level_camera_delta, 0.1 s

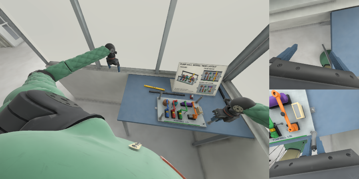R 563 628 228, 1 100 0, 99 -1 -13, 15. L -209 584 736, 0 100 0, 86 0 -50, 110. Base. Camera 753, 0 78 62, 100 0 0

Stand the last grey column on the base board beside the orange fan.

R486508503500500501492 L500500500500500500500
